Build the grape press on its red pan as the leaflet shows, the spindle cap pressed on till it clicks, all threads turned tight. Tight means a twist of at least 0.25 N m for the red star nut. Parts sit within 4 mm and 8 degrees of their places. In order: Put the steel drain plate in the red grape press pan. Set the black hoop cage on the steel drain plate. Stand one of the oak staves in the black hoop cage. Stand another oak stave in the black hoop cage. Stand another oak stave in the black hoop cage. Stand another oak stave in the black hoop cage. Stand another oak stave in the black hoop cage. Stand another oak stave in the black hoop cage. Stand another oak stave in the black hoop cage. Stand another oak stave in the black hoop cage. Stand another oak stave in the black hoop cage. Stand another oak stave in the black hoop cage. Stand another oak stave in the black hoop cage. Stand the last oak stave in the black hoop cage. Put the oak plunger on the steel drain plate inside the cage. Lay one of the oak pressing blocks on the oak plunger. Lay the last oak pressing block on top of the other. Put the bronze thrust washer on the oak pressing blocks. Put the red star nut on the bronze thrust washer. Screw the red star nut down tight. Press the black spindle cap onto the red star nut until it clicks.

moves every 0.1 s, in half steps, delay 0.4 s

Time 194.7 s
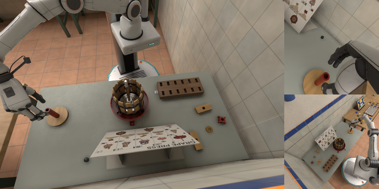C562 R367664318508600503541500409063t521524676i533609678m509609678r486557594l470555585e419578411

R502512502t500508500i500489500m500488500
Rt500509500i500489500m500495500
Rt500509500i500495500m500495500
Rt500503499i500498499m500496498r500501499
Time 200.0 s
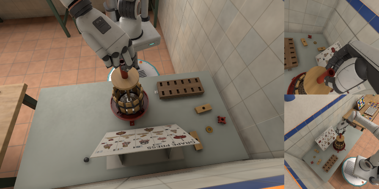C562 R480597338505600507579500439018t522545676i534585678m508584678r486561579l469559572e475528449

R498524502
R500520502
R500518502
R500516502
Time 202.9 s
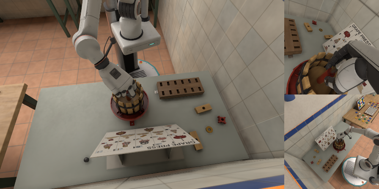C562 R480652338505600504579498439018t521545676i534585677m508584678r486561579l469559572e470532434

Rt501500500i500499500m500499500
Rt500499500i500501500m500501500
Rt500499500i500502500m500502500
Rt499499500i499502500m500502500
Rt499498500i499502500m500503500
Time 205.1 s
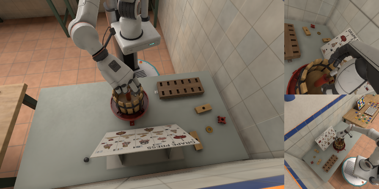C562 R483638340506600504578498437072t521520676i534613678m509614678r486557594l470555585e473529443

R596534539498514500500
R597536531498514500500
R599538525498516500500
R601540517498516500500
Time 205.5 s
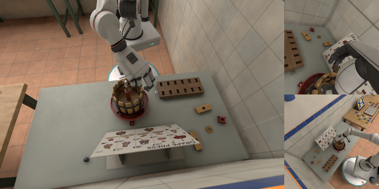C562 R503639347504600504571499430073t521520676i534613678m509614678r486557594l470555585e478527455

R602540511498514500500
R598538503498514500500
R590534496498514500500
R580530492498512500500
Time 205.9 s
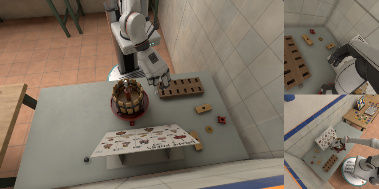C562 R524647352503600502563500422073t521519676i534613678m509614678r486557594l470555585e481527458

R566524491498508500500
R557520489498508498500
R551518490498508498500
R549518490498506500500
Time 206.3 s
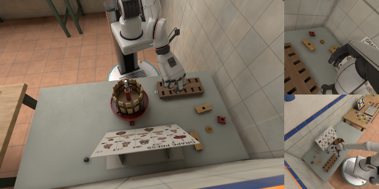C562 R543655352502600502554500416073t521519676i534613678m509614678r486557594l470555585e486528450

R549518490498506500500
R549518486498506500500
R547518484498508498500
R547520484498508498500
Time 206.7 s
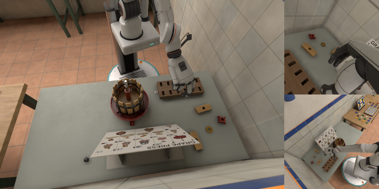C562 R555659349502600501550500413073t521519676i534613678m509614678r486557594l470555585e492530444

R557524479500508500500
R574530469500512502500
R586536464498514502500
R588542462498514500500
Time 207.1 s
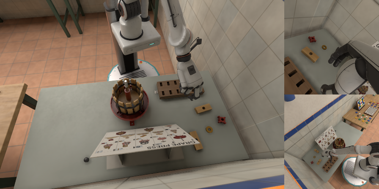C562 R565662346502600500545499411073t521519676i534613678m509614678r486557594l470555585e499533438

R586550462498512500500
R578560464498512500500
R559564471498510500500
R535560482
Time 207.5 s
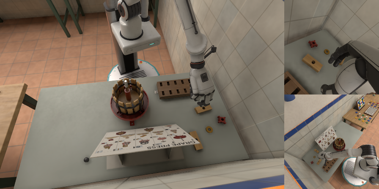C562 R583670339501600501537501407073t521519676i534613678m509614678r486557594l470555585e512542428

R514542491496502498500
R504518498
R498502500
hold
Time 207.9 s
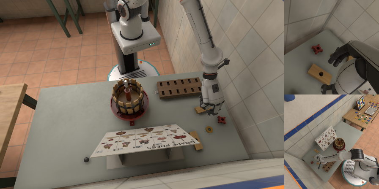C562 R596683333499600501531501405073t521519676i534613678m509614678r486557594l470555585e525554419

hold
hold
hold
hold
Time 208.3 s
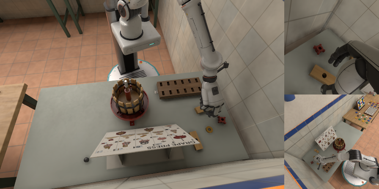C562 R597685332500600500531500405073t521519676i534613678m509614678r486557594l470555585e526556418

R498498500
hold
R498500502
hold
R500506500t500505500i500497500m500497499
R502526500500502500500t500510500i500492500m500491499
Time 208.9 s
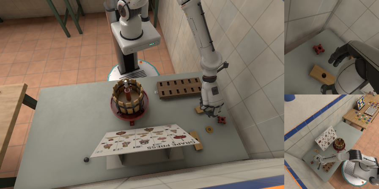C562 R597685332500600500531500405073t521519676i534613678m509614678r486557594l470555585e525555419

R506550502t500513500i500488500m500488500
R504554502t500511500i500488500m500489500
R502538500t500509500i500488500m500489500
R500518500t500509500i500488500m500488500
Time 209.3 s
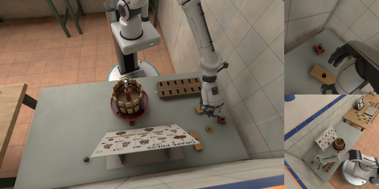C562 R597687332500600500530500405064t521524676i534610678m509610677r486557594l470555585e526557418

Rt500509500i500495500m500495500
Rt500503499m500499499
Rt502515496i499493498m500495497r500500497l500501497
Rt503525492i498487496m500488495r500500496l501500496
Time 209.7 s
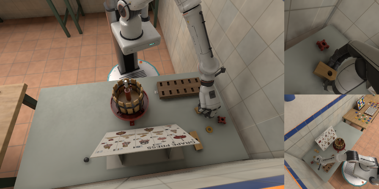C562 R598696332500600500530500405037t521536677i534595678m509595678r486557594l470555585e529561415

Rt503529491i498485495m500486495r500500496l501501496
Rt503529491i498483495m499484495r500500496l501501496
Rr500500496
Rt503529491r500501496l500501497
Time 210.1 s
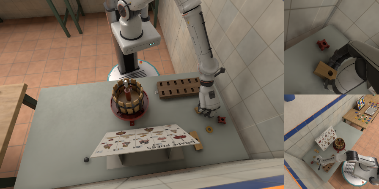C562 R598696332500600500530500405035t521538676i534594678m509595677r486557591l470556582e529561415

Rr500501496l500501497
hold
Rt503530491r500501496l500501497
R498498500
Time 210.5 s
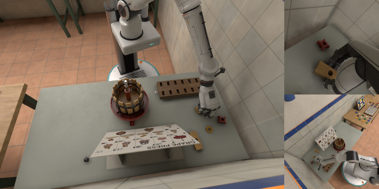C562 R598696332500600500530500405034t521538676i534593678m509594678r486557586l470557578e529561415

R494480500
R488460501500502500500r499502498l500501498
R468444503
R444438503502502500500
